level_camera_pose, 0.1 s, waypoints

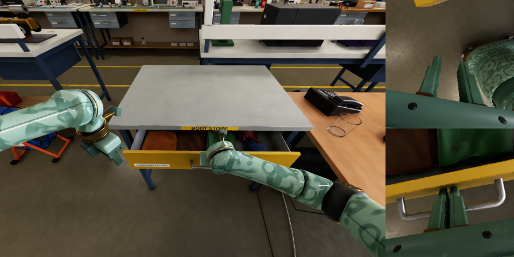R 81 516 327, 0 86 52, 100 0 1, 3. L -252 408 261, 0 100 1, 87 0 -50, 24. Base. Head 0 46. Camera 1263, 0 72 70, 100 0 0
R520629332500586552600500501003 L437602315500600501587500450024 B500500500 E500500

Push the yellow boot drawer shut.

R520630338500580560600500500007 B500500499 E499500
